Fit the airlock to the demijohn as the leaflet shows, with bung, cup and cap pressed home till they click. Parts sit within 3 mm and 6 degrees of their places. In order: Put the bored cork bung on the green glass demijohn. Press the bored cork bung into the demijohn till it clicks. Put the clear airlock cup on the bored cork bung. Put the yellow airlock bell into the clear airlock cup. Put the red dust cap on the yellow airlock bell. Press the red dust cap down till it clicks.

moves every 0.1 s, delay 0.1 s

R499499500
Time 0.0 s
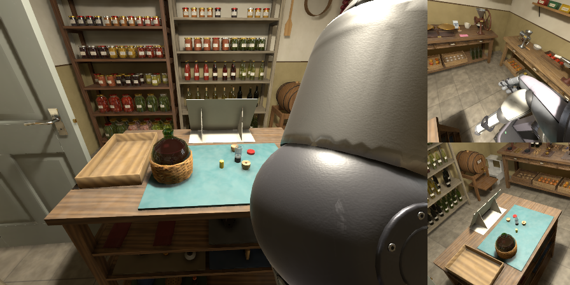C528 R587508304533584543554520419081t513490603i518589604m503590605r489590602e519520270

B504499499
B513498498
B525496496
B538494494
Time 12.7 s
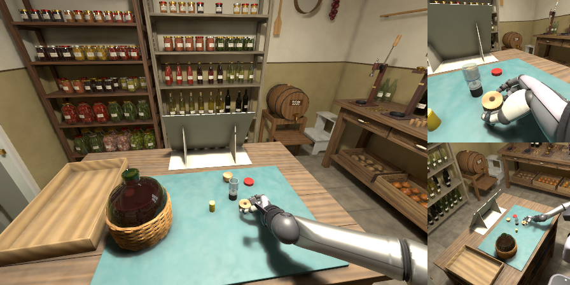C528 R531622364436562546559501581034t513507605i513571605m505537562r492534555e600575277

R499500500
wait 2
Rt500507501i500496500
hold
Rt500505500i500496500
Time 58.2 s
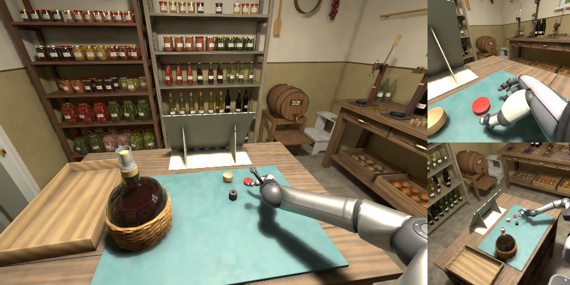C528 R546619392456561566583500556041t512503604i513576605m505536562r492534555e586568292

R497506503
R494511508
R492515511
R491514513
R492513512
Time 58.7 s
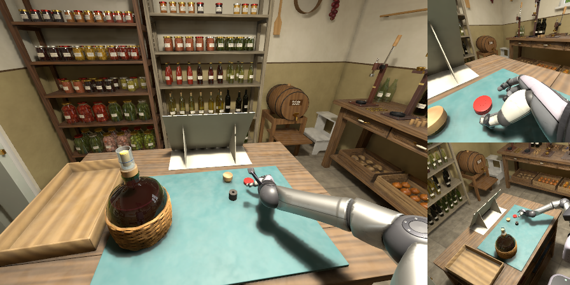C528 R544622394456561566583500556041t512503604i513576605m505536562r492534555e584569294

R492510511
R492507510500500500500
R493505509
R494502506
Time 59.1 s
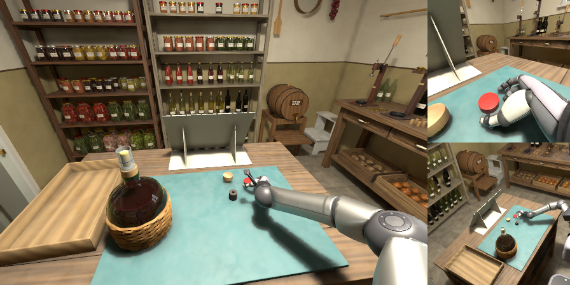C528 R542626398456561566583500556041t512503604i513576605m505536562r492534555e579571298

hold
hold
hold
R500499499t500504500i500496500
Rt500505500
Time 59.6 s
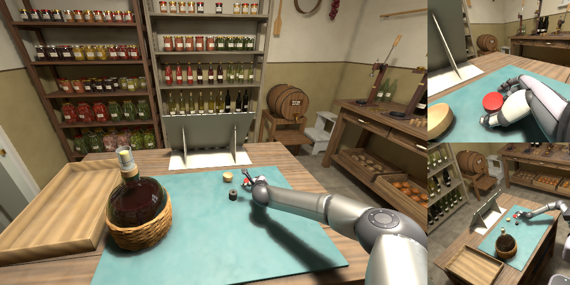C528 R541627399456561566583500556041t512503604i513576605m505536562r492534555e577572299

Rt500505500i500496500
Rt500504500i500496500
Rt500503500i500495500
Rt500503500i500495500
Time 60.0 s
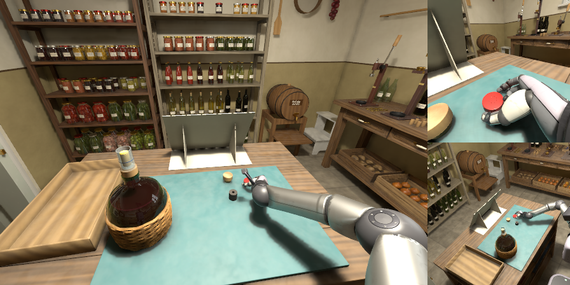C528 R541627399456561566583500556032t512508604i513570605m505536562r492534555e577572299

Rt500504500i500495500
Rt500504500i500495500
Rt500504500i500495500
Rt501500500i500498500
Rt500504500i500496500
